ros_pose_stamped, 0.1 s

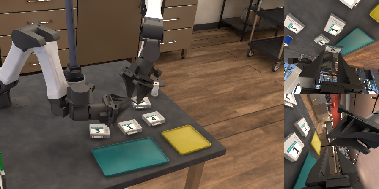R 366 75 130, 18 98 1, -1 -1 100, 24. L 357 109 135, 17 -48 -86, 94 34 0, 42. Camera 1404 -461 857, -75 43 -51, 44 89 11
right_pose: {position: {x: 0.3662, y: 0.0751, z: 0.1301}, orientation: {x: 0.062, y: 0.701, z: 0.707, w: 0.067}}
right_gripper: {position: 0.0241}
left_pose: {position: {x: 0.3569, y: 0.1089, z: 0.1346}, orientation: {x: 0.551, y: 0.791, z: -0.155, w: 0.218}}
left_gripper: {position: 0.0419}

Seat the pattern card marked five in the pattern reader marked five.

right_pose: {position: {x: 0.3668, y: 0.0762, z: 0.1296}, orientation: {x: 0.060, y: 0.703, z: 0.705, w: 0.066}}
right_gripper: {position: 0.0141}
left_pose: {position: {x: 0.3570, y: 0.1086, z: 0.1344}, orientation: {x: 0.550, y: 0.791, z: -0.155, w: 0.217}}
left_gripper: {position: 0.0385}
